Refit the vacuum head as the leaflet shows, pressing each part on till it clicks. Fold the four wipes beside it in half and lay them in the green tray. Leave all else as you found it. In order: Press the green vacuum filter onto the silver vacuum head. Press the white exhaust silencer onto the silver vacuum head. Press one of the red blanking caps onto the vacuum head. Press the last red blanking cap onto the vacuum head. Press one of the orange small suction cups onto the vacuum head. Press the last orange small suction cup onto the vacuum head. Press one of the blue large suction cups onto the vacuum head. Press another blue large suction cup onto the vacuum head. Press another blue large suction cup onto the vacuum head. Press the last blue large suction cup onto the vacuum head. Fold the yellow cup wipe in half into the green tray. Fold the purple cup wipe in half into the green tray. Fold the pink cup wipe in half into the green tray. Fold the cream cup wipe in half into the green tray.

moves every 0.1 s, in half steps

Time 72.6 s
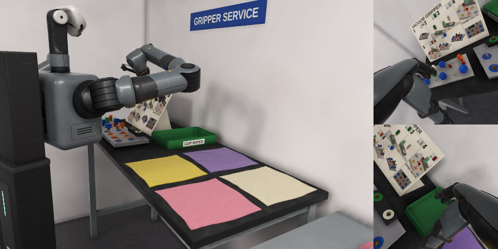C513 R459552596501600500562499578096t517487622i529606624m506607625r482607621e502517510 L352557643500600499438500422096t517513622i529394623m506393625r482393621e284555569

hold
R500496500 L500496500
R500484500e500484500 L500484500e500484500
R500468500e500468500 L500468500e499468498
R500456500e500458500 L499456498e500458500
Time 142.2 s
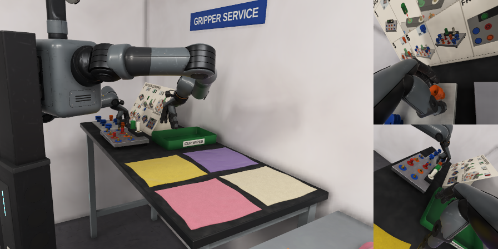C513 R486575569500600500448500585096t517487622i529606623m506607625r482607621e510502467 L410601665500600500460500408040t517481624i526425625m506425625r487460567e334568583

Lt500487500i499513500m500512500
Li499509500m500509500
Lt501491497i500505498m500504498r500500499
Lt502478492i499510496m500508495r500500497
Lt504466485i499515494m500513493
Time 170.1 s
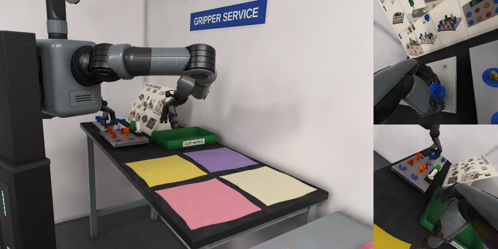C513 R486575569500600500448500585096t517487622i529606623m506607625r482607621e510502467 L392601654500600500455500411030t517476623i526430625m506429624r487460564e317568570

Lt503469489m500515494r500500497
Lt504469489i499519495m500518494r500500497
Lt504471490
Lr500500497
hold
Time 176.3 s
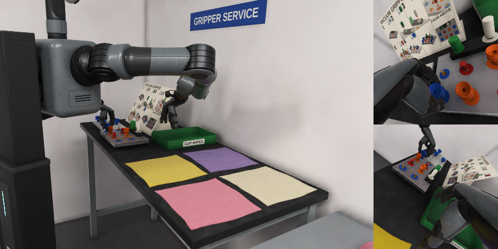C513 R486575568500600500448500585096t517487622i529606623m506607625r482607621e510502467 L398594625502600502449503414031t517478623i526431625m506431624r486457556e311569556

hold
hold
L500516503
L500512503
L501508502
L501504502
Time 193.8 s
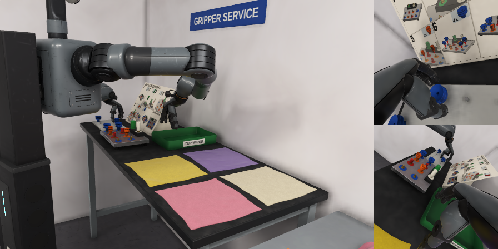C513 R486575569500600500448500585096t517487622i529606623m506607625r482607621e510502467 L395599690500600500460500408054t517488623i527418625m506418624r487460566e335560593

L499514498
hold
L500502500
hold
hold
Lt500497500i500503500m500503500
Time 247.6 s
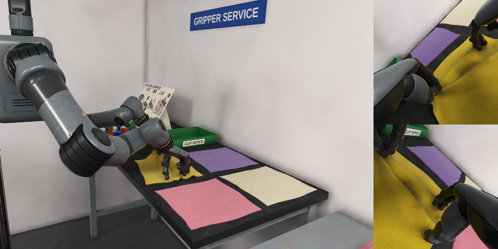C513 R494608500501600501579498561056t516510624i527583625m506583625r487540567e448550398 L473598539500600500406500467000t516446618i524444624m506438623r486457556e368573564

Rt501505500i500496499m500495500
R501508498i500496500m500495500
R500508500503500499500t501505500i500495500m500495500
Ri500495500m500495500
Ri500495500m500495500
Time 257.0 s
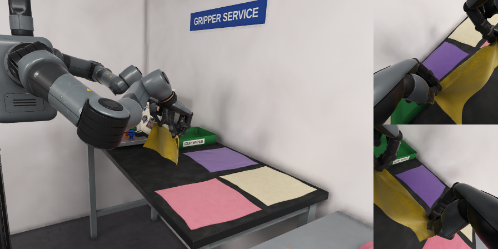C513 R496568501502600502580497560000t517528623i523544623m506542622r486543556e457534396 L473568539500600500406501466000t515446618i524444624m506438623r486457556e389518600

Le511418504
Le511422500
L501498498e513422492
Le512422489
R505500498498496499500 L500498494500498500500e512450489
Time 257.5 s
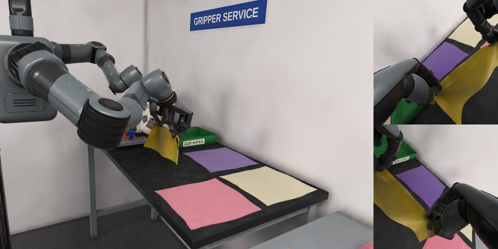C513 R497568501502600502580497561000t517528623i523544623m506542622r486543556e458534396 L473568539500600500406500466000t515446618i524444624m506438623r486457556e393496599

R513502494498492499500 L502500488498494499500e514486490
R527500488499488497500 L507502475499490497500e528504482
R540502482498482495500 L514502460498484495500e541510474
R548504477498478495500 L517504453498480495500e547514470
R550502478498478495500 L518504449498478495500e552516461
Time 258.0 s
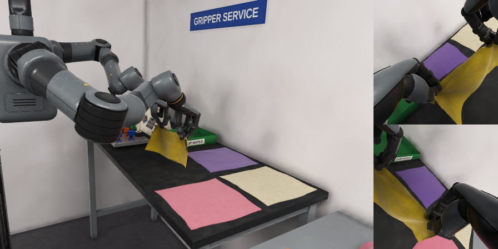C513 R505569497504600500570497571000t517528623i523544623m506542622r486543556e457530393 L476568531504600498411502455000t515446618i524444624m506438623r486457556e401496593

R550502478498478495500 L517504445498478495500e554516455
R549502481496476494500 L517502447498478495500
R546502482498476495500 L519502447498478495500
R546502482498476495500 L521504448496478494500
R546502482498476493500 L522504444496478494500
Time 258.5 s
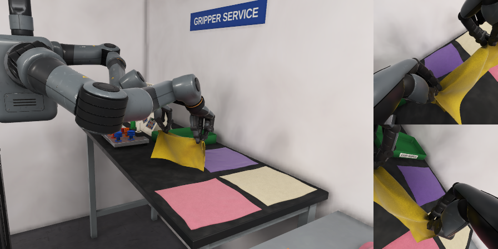C513 R518570491509600498553497585000t517528623i523544623m506542622r486543556e458525392 L481569516509600497422505438000t515446618i524444624m506438623r486457556e414501580

R544502484498478493500 L522504444498478495500e542516441
R544502484496478494500 L523504442498478495500e541500432
R544502484496476494500 L523502442498478495500e537502430
R541502485498476495500 L524504443498478495500e536510428
R539504484498476495500 L527504442496478494500e527516429
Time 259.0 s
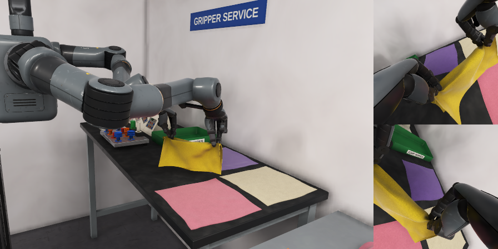C513 R530570486514599498532498595000t517528623i523545623m506542621r486543556e461523395 L487571501514599497437506422000t515446618i524445624m506438623r486457556e424504562

R539504484496476494500 L527502442496478494500e524518426
R537502485496476494500 L527504442498478495500e519518422
R534504487496478494500 L529504442498478495500e513518420
R534502487498480493500 L528502446498480495500e512508417
R525502490498484495500 L522502457498484495500e504494436
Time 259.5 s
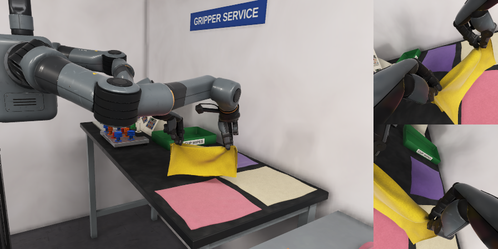C513 R540572482519598498511500599000t517529623i523545623m506542621r486543556e464524400 L495572485519598498455507411000t515446618i524444624m506438623r486457556e429508540

R515500493497488497500 L514500471498490495500e504490453
R507498498 L507498487499494497500e500490477
R501500503500498500500 L501500498
hold
hold
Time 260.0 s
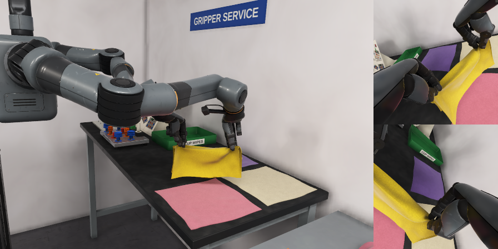C513 R543572481520598498506501600000t517529623i523545623m506542621r486543556e465524402 L497572481521598498460507409000t515446618i524444624m506438623r486457556e429506533

hold
R499500497
hold
hold
hold
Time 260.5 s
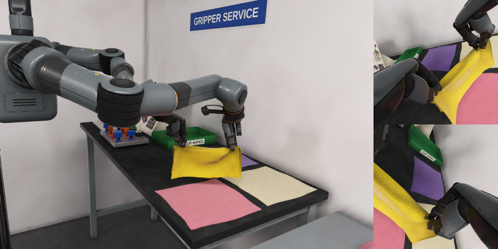C513 R542572481520598498506501600000t517529623i523545623m506542621r486543556e465524402 L497572481521598498460507409000t515446618i524445624m506438623r486457556e429506533

hold
R501500498 L499500497 B501500504
B505500512
L500500500 B510500526
R502502507 L502500505 B515501540
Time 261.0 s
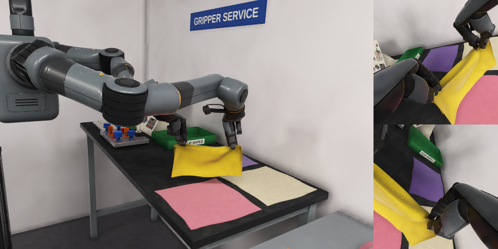C513 R544571487521598499503500600000t517529623i523545623m506542621r486543556e469524406 L499571485521598499463507408000t515446618i524445624m506438623r486457556e429506536

L503502510 B520501553
B524501561
R499500506 B527502568
L499500502 B529502576
R498498503 B530503579
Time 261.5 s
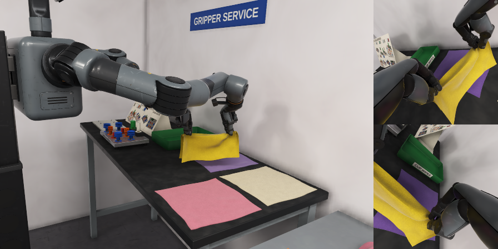C513 R548572536520598504480500598000t517529623i523545623m506541621r486543556e494524440 L505572524521598503484507401000t515446618i524444624m506438623r486457556e425506558

B531503578
B531503576
B529502570
B526502564
B523502556
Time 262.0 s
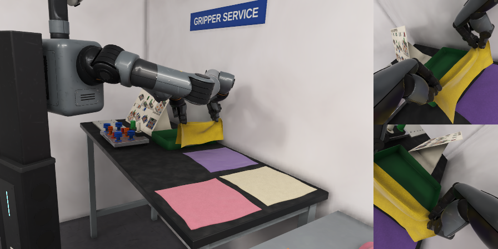C513 R540572590519598508456501590000t517529623i523545623m506541621r486543556e512524487 L501572567519598508509506401000t515446618i524444624m506438623r486457556e414506581

R499496496 B519502546
R499498496 B514501533
R501498494 L499498496 B509501519
L502498492 B504501507
R503496491
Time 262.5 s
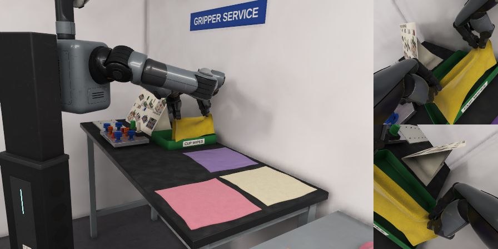C513 R530572617517598511444501583000t517529623i523545623m506541621r486543556e516524507 L494572590518598511523506403000t515446618i524444624m506438623r486457556e408506590

hold
hold
L499500503
hold
hold
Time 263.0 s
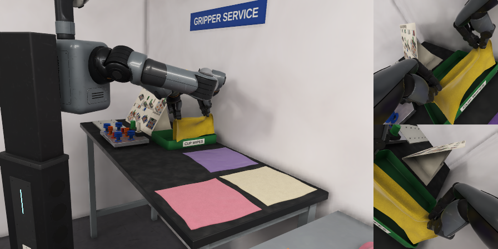C513 R530572616517598511445501583000t517529623i523545623m506541621r486543556e516524506 L494572589518598511523507403000t515446618i524444624m506438623r486457556e408506589

R500500500
hold
hold
B500500500
hold
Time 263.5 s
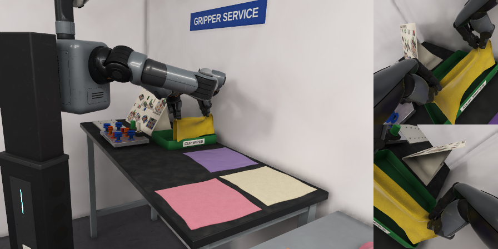C513 R530572616517598511445501583000t517529623i523545623m506541621r486543556e516524506 L494572589518598511523507403000t515446618i524444624m506438623r486457556e408506589

hold
hold
hold
hold
hold
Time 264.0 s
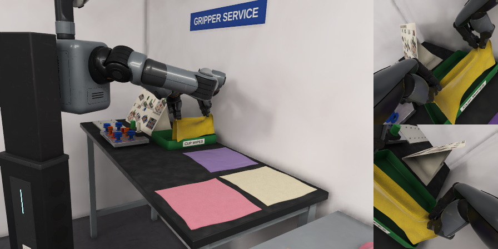C513 R530572616517598511445501583000t517529623i523545623m506541621r486543556e516524506 L494572589518598511523507403000t515446618i524444624m506438623r486457556e408506589

hold
hold
hold
hold
hold
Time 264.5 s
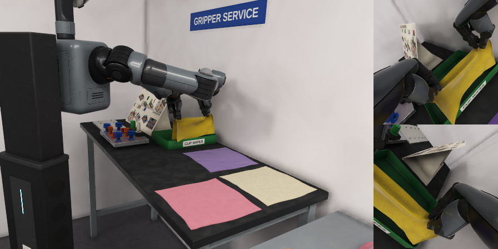C513 R530572616517598511445501583000t517529623i523545623m506541621r486543556e516524506 L494572589518598511523507403000t515446618i524444624m506438623r486457556e408506589

R500504500 L500504500
R497510499 L497510499
R497520499 L496520498
R497528499 L496528498
R497532499 L496532498
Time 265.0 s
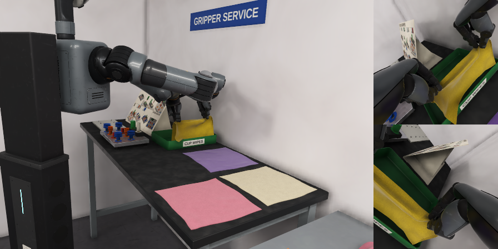C513 R530576616517598511445501583000t517529623i523545623m506541621r486543556e515525506 L494576588518598511523507403000t515446618i524444624m506438623r486457556e408509589

R496532501 L496530501
R492530506 L492530506
R489528509 L491528511
R488524515 L488524515
R489522519 L486524519
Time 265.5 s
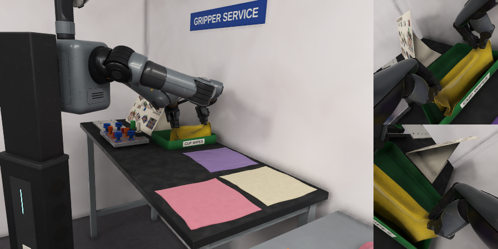C513 R528584618517598511445501583000t517529623i523545623m506541621r486543556e514529508 L492584590518598511523507403000t515446618i524444624m506438623r486457556e407513590

R488520522 L487522521
R484520523 L486520522
R484518523 L485518524
R485516524 L483516525e481522518
R483516525 L485516524
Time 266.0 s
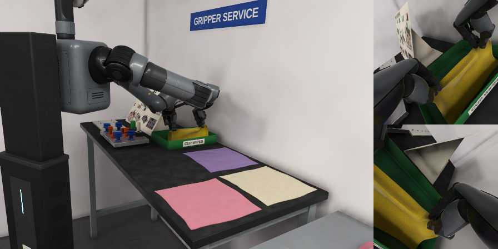C513 R524589624517598511444501583000t517529623i523545623m506541621r486543556e512532515 L488589597518598511523507403000t515446618i524444624m506438623r486457556e403516594

R485518524 L483518525
R485518524 L484518523
R487518523 L486518522
R486518522 L486520522
R486520522 L486522522
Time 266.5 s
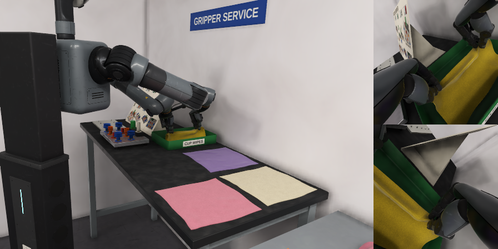C513 R520594631517598511444501583000t517529623i523545623m506541621r486543556e508535521 L484594603518598511522507403000t515446618i524444624m506438623r486457556e399519598

R486522522 L486522522
R486522522 L487522523
R486522522 L487522523
R487522521 L486522522
R487522521 L486520519
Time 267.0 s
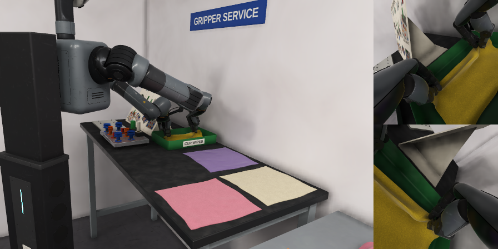C513 R517600636517598511444501583000t517529623i523545623m506541621r486543556e504538528 L481600609518598511523506403000t515446618i524445624m506438623r486457556e396521600

R487518521 L488518518
R490514514 L492516513e495500503
R496510508 L494510509
L498504504
R498500501
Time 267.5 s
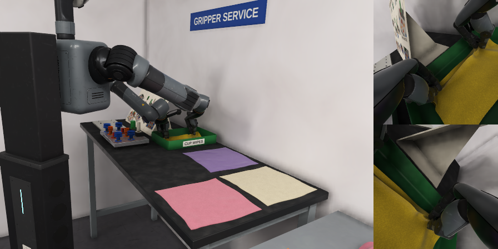C513 R515604640518598511444501583000t517529623i523545623m506541621r486543556e501539532 L479604613518598511523506403000t515446618i524445624m506438623r486457556e395522601

hold
hold
R502500499t503529489i499489495m500495496r500500501 Lt505486492i499514494m500508496r500500501
R502500496t501511496i501511502m500513502r500499505 L498500501t502508502i500498499m500496500r500501504
R504500495t500489500i503531503m500534504r500497507 Lt500530506i502479501m500484502r500500507
R504498495t499481501i503535502m500537504r500499506 L498498504t500537506i502474501m500479502r500502508
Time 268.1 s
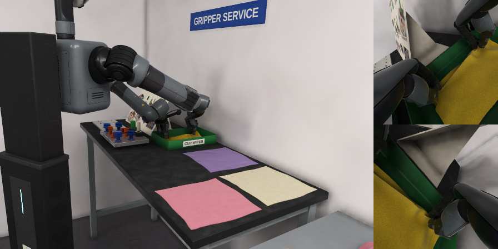C513 R515604639518598511444501583005t518533621i524555626m506555623r487541560e502539531 L479604613518598511523506403001t516454620i525440624m506433623r487458560e394522601

R504498495t499476502i503527499m500528501r500500506 L498496504t501536503i502478500r500502506
R502496496t499487501i501514498m500519499r500500504 L498496504i501489499
R502494496m500512499 L498496504
R503494493m500509499 L498494504t500503500r500500501
R504492495 L499490503
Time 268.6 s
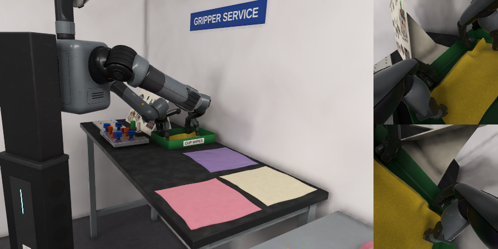C513 R516603638518598511444501583059t516510624i527583625m506588624r487540566e503539529 L478603614518598511523506403056t517489623i527417625m506417625r487460566e394521602

R504488495m500501500 L499488503
R502486496m500495501 L499486503
R501486497m500494501 L498484501
R502482499 L501482497
R502476496 L502478496
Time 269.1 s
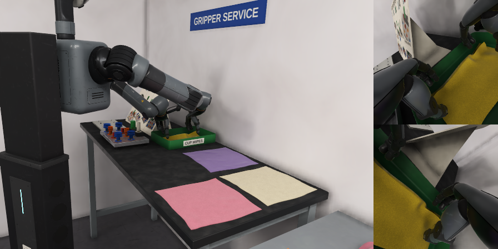C513 R517599637518598511444501583057t516510624i527583625m506584624r487540566e504537528 L478599614518598511523506403056t517489624i527417625m506417625r487460567e393519603

R503462493m500499500e517480489 L504462495
R505450489 L504448492e500470507
R508444487 L503446491e502468506
R509450484498502501500 L504452492500502500500e497472507
R512464482499512503500 L504464499501510502500
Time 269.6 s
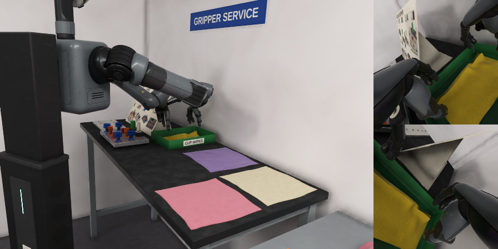C513 R519587634518598511445501584057t516510624i527583625m506583625r487540566e509532524 L479587612518598511522507403056t517489624i527417625m506417625r487460567e393513605

R516478480501522504500 L502476506501520504500
R518490473500526507500 L502486511501526504500
R519494471500526507500 L501496512501526504500
R519498471501528504500 L502498513501526504500
R517500472501528504500 L504498514502526506500
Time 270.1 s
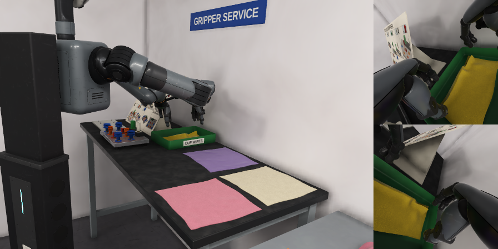C513 R523584627515599508466498594057t516510624i527583625m506583625r487540566e512531514 L480584615516598508500508400056t517489624i527417625m506417625r487460567e388509608

R516500470499526506500 L506498513502528506500
R515498468500526507500 L507496514501528504500e487480509
R513498470502528506500 L507496514501526504500
R511498469501528504500 L507496514501526504500
R511498469499528506500 L510496515501526504500
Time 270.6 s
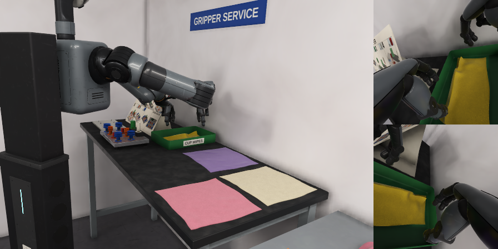C513 R527583619512599505492496600057t516510624i527583625m506583625r487540566e514531504 L482583618512599505474508404056t517489624i527417625m506417625r487460567e385505610

R509498470499528506500 L511498517501526504500
R509498470501526504500 L513498516501526504500
R508500468501526504500 L514496514499526503500
R506498469499528506500 L514496514501526504500
R504498471500528507500 L516498513501526504500
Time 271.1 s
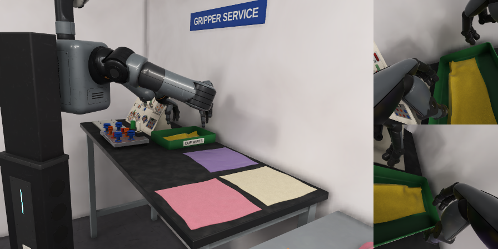C513 R529583610508600503518496598057t516510624i527583625m506583625r487540566e514531495 L485582622508600503451506413056t517489624i527417625m506417625r487460567e384504611

R504498471499526506500 L518498512501526504500e504490499
R503498469501526504500 L518498512501526504500
R500498471501528504500 L521496513501526504500
R498500472499528506500 L521496510501526504500
R499500474499526506500 L521496510501526502500
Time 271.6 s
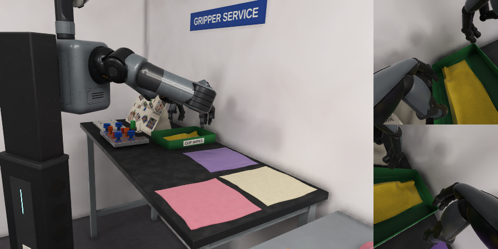C513 R529582602503600502543497590057t516510624i527583625m506583625r487540566e513532489 L491582625504600502431504428056t517489624i527417625m506417625r487460567e386503610

R501498476499524506500 L521498510501524502500
R498498482501518504500 L516498506499518503500
R499500488501512502500 L509498503499510503500
R498500494 L504498502
hold
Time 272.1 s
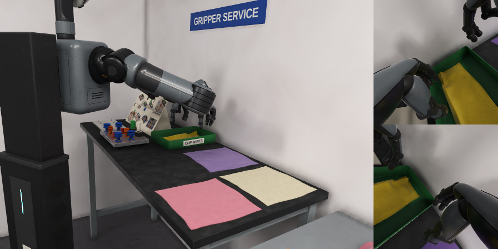C513 R529582598501600503556497583057t516510624i527583625m506583625r487540566e513533485 L494582627502600501421502438056t517489624i527417625m506417625r487460567e388503609

hold
hold
B500500496
B500500485
B500500468
R502500496 L503500498500502500500 B500500451
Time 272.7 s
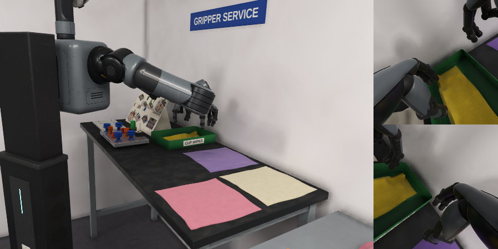C513 R532582592501600502559498580057t516510624i527583625m506583625r487540566e512533480 L499582623502600501419502441056t517489624i527417625m506417625r487460567e392503609

L505498494 B500500439
R503500495 B500500432
R502500496 B500500431
B500500433
L499500501 B500500440
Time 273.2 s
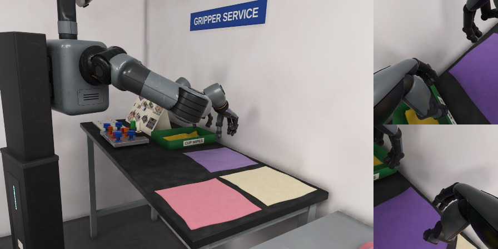C513 R549582557501600502575498566057t516510624i527583625m506583625r487540566e502532450 L523581594502600501408502461056t517489624i527417625m506417625r487460567e418503604

B500500450
L499500502 B500500464
R498498503 L498500503 B500500481
R497498505
R497498508 L496500507
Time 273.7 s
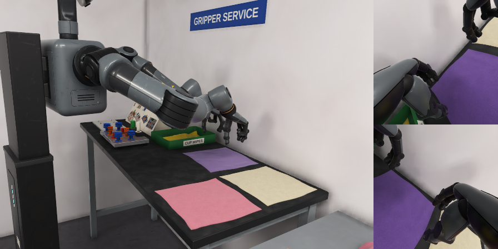C513 R555582534502600502584497554057t516510624i527583625m506583625r487540566e495532437 L534581574502600501403502475056t517489624i527417625m506417625r487460567e429503600

hold
hold
hold
hold
R500508500 L500508500
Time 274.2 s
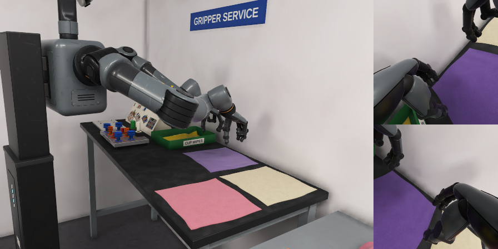C513 R554582535502600502584498555057t516510624i527583625m506583625r487540566e496533438 L534582575502600500403502474056t517489624i527417625m506417625r487460567e429503600

R499518502497502501500 L499518502499500502500
R500532500 L501532503
R503542499 L502544501
R501552498 L502550501
R501554498 L501550503
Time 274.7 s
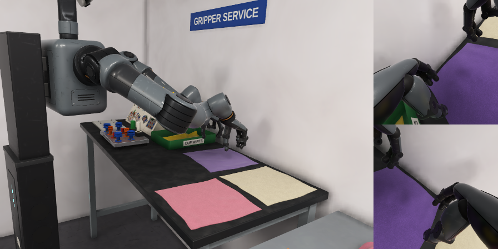C513 R555591535501600500584499554057t516510624i527583625m506583625r487540566e494537439 L534591576501600500403501474056t517489624i527417625m506417625r487460567e430509599

R500552500 L499550502
R500548500 L499548502e504530486
R500542500 L500542500e508524484
R501536498 L500536500
R501530498 L500528500
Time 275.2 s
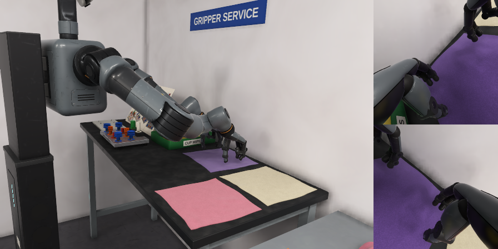C513 R555604535501600500584499554057t516510624i527583625m506583625r487540566e492543441 L534603576501600500403501475056t517489624i527417625m506417625r487460567e431517595

R500524500 L500522500
R499516502 L500516500
R500512500 L499514502
R500508500 L499510502
L500506500
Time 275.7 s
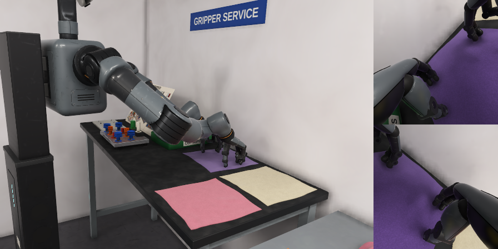C513 R555608535501600501584498554057t516510624i527583625m506583625r487540566e492545442 L534607576501600500403501475056t517489624i527417625m506417625r487460567e431521593

R500506500t501503500i500499500m500498500
R500506500t501507500i500497500m500496500r500500498
Rt501511499i500495499m500495499r500500497
Rt501510499
Rt501508500i500497500r500500497 Lt501501500
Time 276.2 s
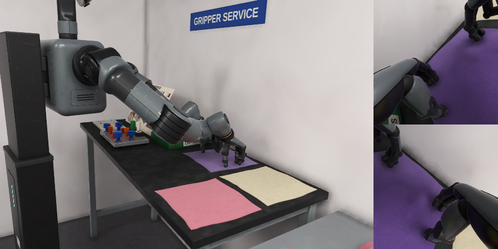C513 R555608535501600500584499554049t516513623i526579624m506579624r487540564e492545442 L534607576501600500403501475056t516489624i527417625m506417625r487460567e431521593

Rt501506500m500498500r500500497
Rt500497500i500505500m500505501r500500504
Rr500500505
Rt501496500
Rt501501500i500498500m500499500 Lt501499500i500501500m500501500
